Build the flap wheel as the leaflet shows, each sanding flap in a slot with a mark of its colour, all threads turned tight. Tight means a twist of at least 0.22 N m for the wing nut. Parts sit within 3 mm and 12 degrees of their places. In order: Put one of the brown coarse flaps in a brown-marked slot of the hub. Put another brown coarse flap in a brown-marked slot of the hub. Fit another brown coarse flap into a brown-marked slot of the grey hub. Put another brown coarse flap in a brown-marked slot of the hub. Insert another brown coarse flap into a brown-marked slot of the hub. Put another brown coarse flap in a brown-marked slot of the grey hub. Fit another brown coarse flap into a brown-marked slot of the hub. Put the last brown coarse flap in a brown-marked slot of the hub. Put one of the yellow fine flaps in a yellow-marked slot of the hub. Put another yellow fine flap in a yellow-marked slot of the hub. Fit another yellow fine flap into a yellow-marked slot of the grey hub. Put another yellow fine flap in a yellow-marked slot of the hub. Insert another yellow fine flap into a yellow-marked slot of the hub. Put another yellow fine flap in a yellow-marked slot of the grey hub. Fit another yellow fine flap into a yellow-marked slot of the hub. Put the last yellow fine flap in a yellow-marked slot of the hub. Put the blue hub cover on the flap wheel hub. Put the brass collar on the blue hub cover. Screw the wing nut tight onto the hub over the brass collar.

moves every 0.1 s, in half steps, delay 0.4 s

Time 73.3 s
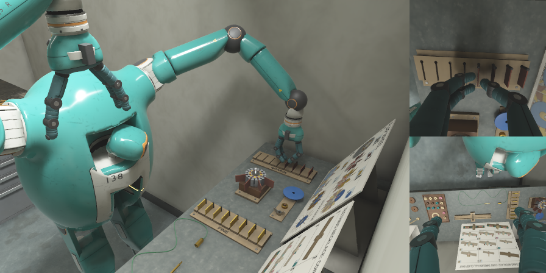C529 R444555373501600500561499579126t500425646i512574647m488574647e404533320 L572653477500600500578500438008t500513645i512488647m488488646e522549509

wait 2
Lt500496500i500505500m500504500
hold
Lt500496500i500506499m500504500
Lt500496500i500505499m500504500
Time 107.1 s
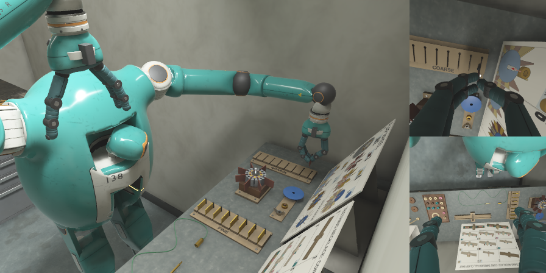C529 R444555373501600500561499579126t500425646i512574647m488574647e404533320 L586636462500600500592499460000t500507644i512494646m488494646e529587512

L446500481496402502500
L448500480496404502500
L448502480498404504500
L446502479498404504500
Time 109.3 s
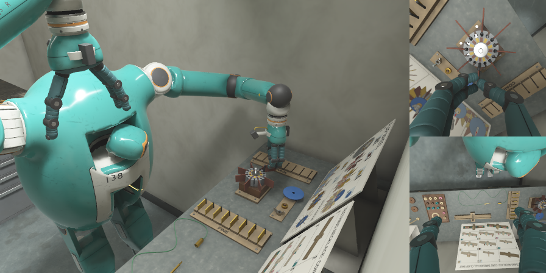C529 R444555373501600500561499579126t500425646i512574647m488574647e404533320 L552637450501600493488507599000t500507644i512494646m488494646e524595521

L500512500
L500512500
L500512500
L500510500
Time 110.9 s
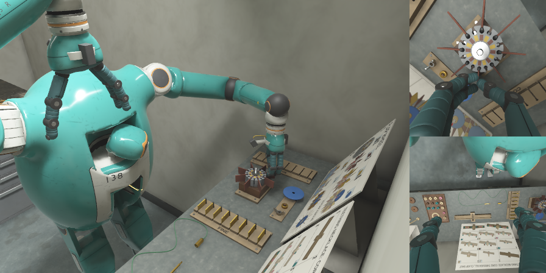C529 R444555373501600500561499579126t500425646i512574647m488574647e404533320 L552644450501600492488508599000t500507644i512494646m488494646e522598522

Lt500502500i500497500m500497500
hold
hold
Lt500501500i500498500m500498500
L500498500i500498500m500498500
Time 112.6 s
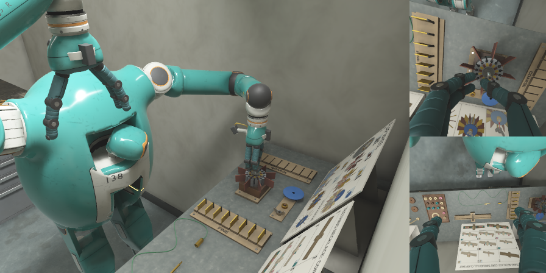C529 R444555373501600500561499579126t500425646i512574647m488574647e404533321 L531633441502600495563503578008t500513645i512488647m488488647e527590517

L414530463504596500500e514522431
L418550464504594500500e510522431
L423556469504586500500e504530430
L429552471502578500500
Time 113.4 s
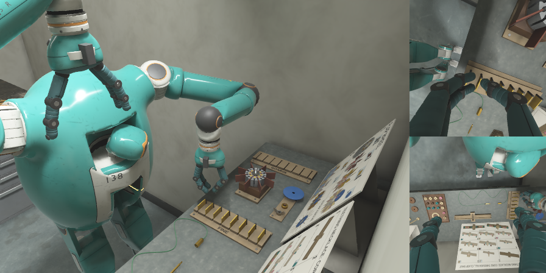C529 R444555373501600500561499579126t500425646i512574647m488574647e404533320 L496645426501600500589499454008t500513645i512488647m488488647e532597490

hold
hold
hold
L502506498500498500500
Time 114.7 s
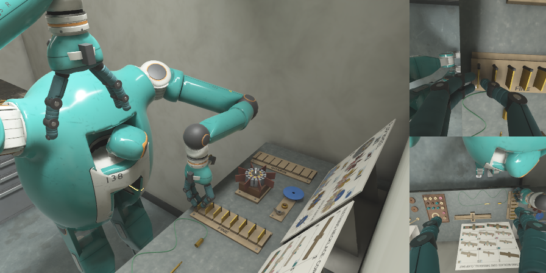C529 R444555373501600500561499579126t500425646i512574647m488574647e404533320 L491654423501600500579500439008t500513645i512488647m488488647e531603486

hold
Lt500495500i500505500m500505500
hold
Lt500495500i500505500m500505500
Lt500497500
L500484500t500488494i500509496m500509496
L500456500t500477486i500518490m500518490
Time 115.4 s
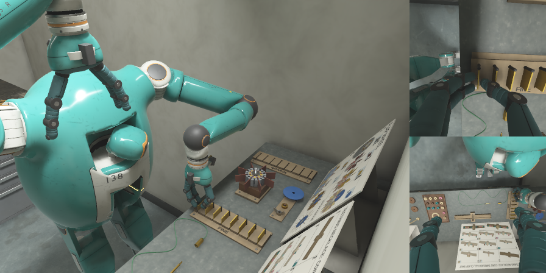C529 R444555373501600500561499579126t500425646i512574647m488574647e404533320 L491654423501600500579500439002t500510646i512491647m488491647e531603486

L514434502500496502500t500469478i500525485m500525485
L535422508502492502500t500471480
L565428516502484504500t500471480i500525486m500525486
L590446523502478504500
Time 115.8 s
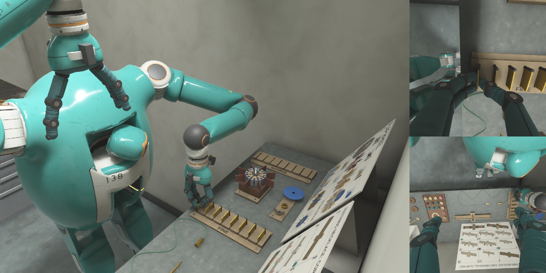C529 R444555373501600500561499579126t500425646i512574647m488574647e404533320 L491652423500600500579500439000t500508645i512493647m488493647e531601485

L605470529503474506500
L611486530503472506500
L606498527503474504500
L596502524504476502500
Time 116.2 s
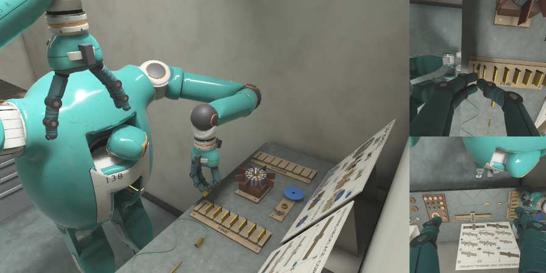C529 R444555373501600501561499579126t500425646i512574647m488574647e404533320 L501636426498600500584501445000t500506644i512493646m488494646e534590494

L580504520504480502500
L559510515502486502500
L533514510500492500500
L514514504
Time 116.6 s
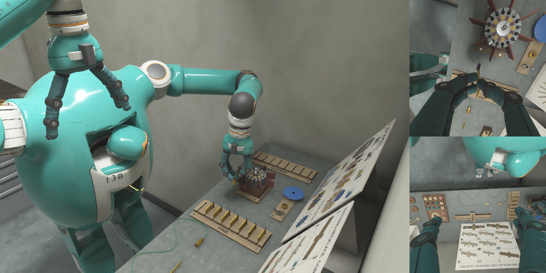C529 R444555373501600500561499579126t500425646i512574647m488574647e404533320 L526634432493600502593507465000t500506644i512494646m488494646e532585505

L502510500
hold
hold
hold
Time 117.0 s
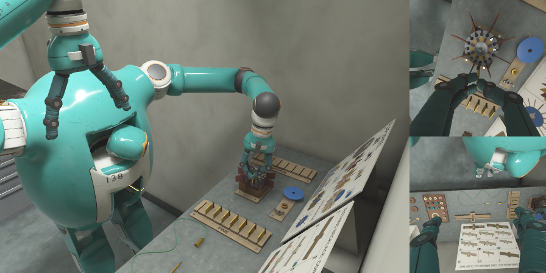C529 R444555373501600500561499579126t500425646i512574647m488574647e404533320 L534636435492600502596508472000t500506644i512494646m488494646e531585507

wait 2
L500502500
L498506502
L496510502
L498510502
L500510500
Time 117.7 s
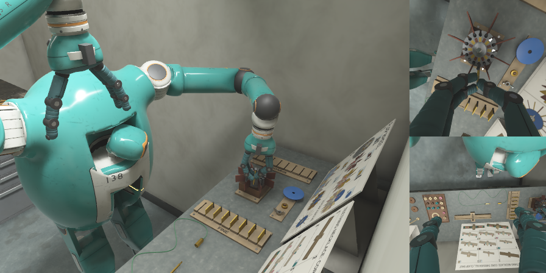C529 R444555373501600500561499579126t500425646i512574647m488574647e404533320 L534637435493600502596508472000t500506644i512494646m488494646e531585507

L500510500
L500512500
L500512500
L500510500
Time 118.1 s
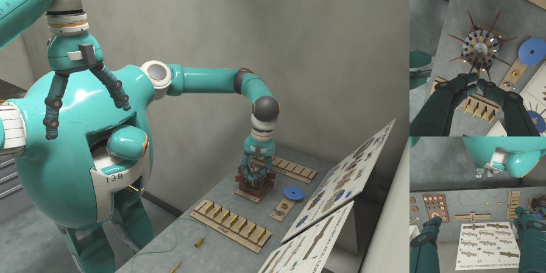C529 R444555373501600500561499579126t500425646i512574647m488574647e404533320 L534639435492600502596508472000t500506644i512493646m488494646e531586508

L500510500
L500512500
L500512500
L500510500
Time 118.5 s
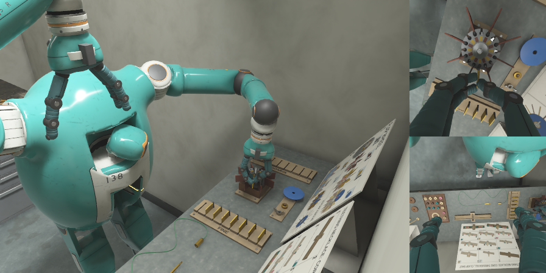C529 R444555373501600500561499579126t500425646i512574647m488574647e404533320 L534641435492600502596508472000t500506644i512494646m488494646e531587508

hold
hold
hold
L500498500t500483491i500515493m500515493
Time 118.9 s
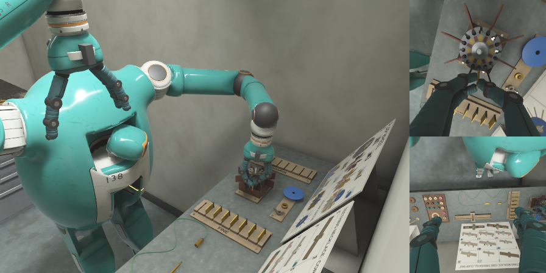C529 R444555373501600500561499579126t500425646i512574647m488574647e404533320 L534643435492600502596508472000t500506644i512494646m488494646e531588508

Lt500498499i500502499m500502499
L500496500t500501500i500499500m500499500
L500492500t500502500i500497500m500497500
L500482500t500502500i500497500m500497500
L496476498
L481476492500506500500
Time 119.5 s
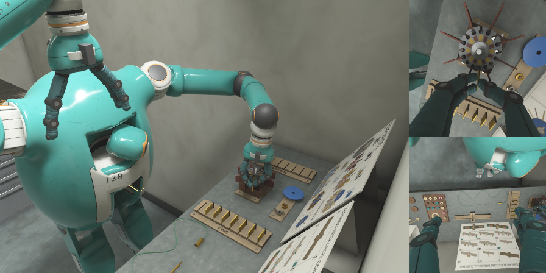C529 R444555373501600500561499579126t500425646i512574647m488574647e404533320 L534643435492600502596508472000t500508645i512492646m488492647e531588508

L460480483500512498500t500502500i500499500m500499500
L435488470498518496500t500502500i500499500m500499500
L416498462497524496500t500502500i500499500m500499500
L406500458497528496500i500499500m500499500
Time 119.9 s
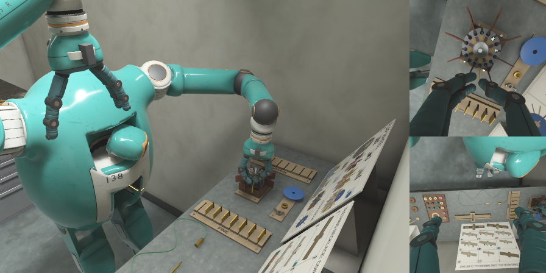C529 R444555373501600500561499579126t500425646i512574647m488574647e404533320 L532639434493600502595508470004t500510645i512489646m488490647e531586507

L406502460497528496500
L414508463498526496500
L423522467498522496500t500501500
L441540475498516498500e496528451
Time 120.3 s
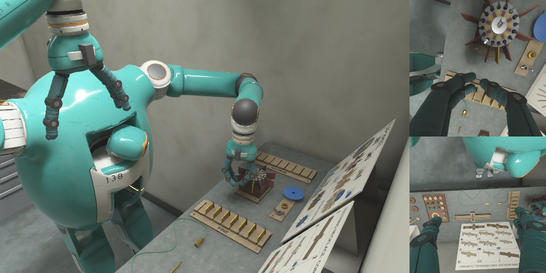C529 R444555373501600500561499579126t500425646i512574647m488574647e404533320 L513638426497600501588503452007t500512645i512488647m488488647e533589498

L459556485498512498500
L481558494
L494550499
L500534500
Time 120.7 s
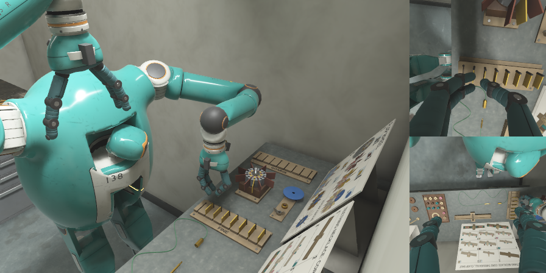C529 R444555373501600500561499579126t500425646i512574647m488574647e404533320 L498644419500600500580500440008t500513645i512488647m488488647e533595485

L500522500
hold
hold
hold
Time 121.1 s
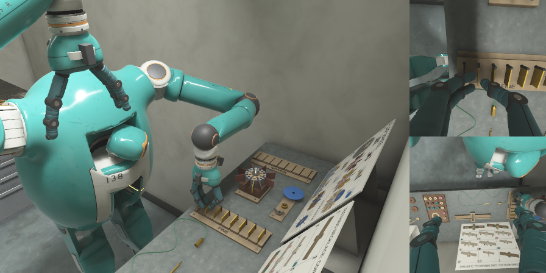C529 R444555373501600500561499579126t500425646i512574647m488574647e404533320 L497653419500600500579500439008t500513645i512488647m488488647e531601484

L500500500
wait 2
Lt500496500i500505500m500505500
hold
Lt500496500i500505500m500505500
Lt500496501i500505500m500505500
L500484500t500496498i500504498m500504498
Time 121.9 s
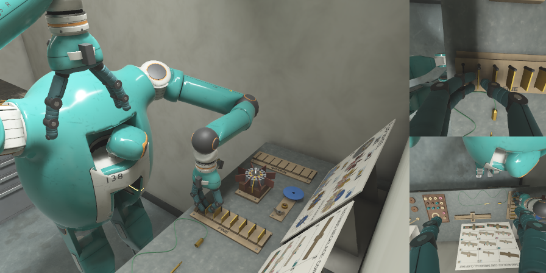C529 R444555373501600500561499579126t500425646i512574647m488574647e404533320 L497654419500600500579500439007t500513645i512489647m488489647e531602485

L500458500t500483491i500513493m500513493
L512434503500492502500t500473482i500522487m500522487
L531422510500480502500t500470479i500524486m500524486
L556428519500462502500t500471480e515426542
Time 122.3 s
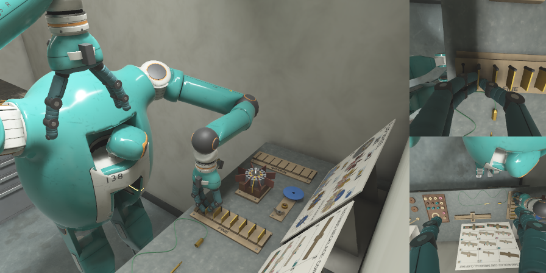C529 R444555373501600500561499579126t500425646i512574647m488574647e404533320 L497653419500600500579500439000t500510646i512493647m488493647e531601484

L577448527500446504500m500524486e508428565
L591468533499436506500t500472481e499452574
L596488536499432506500e491472571
L597500534500434504500
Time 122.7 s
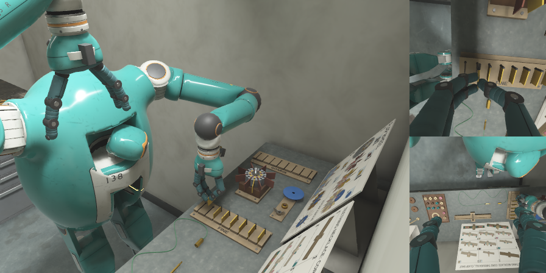C529 R444555373501600500561499579126t500425646i512574647m488574647e404533320 L503638421499600500587500451000t500507644i512494646m488494646e534590488

L597500534502434504500
L591502533501438506500
L585500532502442504500
L569504526502452502500
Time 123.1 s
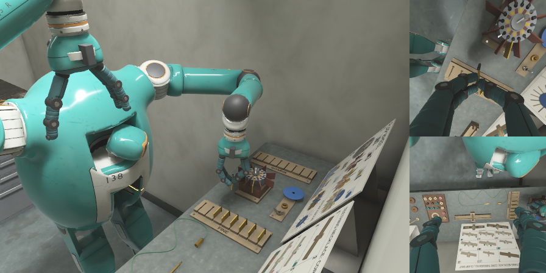C529 R444555373501600500561499579126t500425646i512574647m488574647e404533320 L523634428496600498600504498000t500507644i512494646m488494646e533582503

L550510518502466502500
L529514510502480500500
L512514503
L502510500500498500500
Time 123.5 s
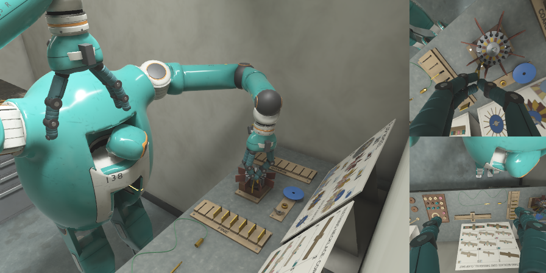C529 R444555373501600500561499579126t500425646i512574647m488574647e404533320 L541634435492600496592508539000t500507644i512494646m488494646e531580510

hold
hold
hold
hold
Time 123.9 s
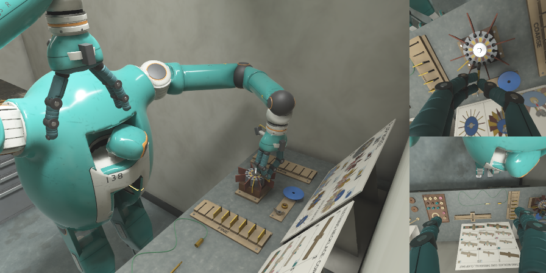C529 R444555373501600500561499579126t500425646i512574647m488574647e404533320 L545637436492600496588509547000t500507644i512494646m488494646e531581511

hold
L498502500
L496506498
L496508498
L498508498
L500510500
L500510500
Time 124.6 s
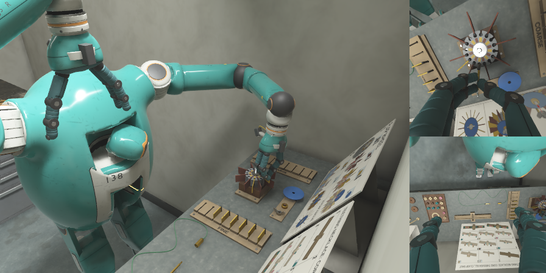C529 R444555373501600500561499579126t500425646i512574647m488574647e404533320 L544637436492600496588509547000t500507644i512494646m488494646e531582510

L500510500
L500512500
L500514500
L500512500
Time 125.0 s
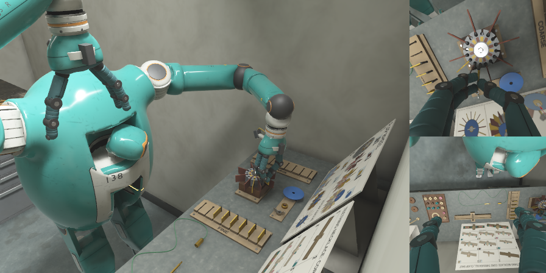C529 R444555373501600500561499579126t500425646i512574647m488574647e404533320 L544639436492600496588509547000t500507644i512494646m488494646e531582510

L500510500
L500510500
L500510500
hold
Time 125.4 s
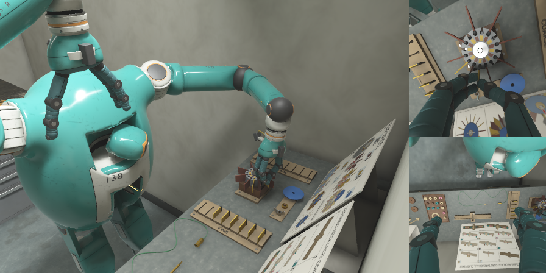C529 R444555373501600500561499579126t500425646i512574647m488574647e404533320 L544641436492600496588509547000t500507644i512494646m488494646e531584510

hold
hold
L500498500t500485492i500513494m500513494
L500496500t500499500i500501500m500501500
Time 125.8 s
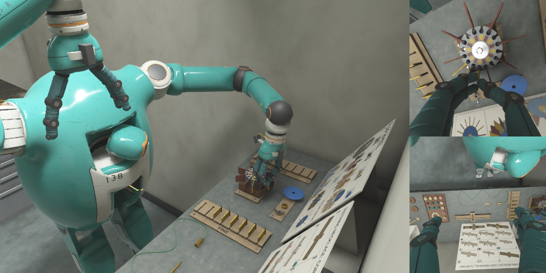C529 R444555373501600500561499579126t500425646i512574647m488574647e404533320 L544644436492600496588509547000t500507644i512494646m488494646e530584510

L500494500t500501500i500499500m500499500
L500492500t500502500i500497500m500497500
L500484500
L496476498500502500500t500501499
L477476487498518498500
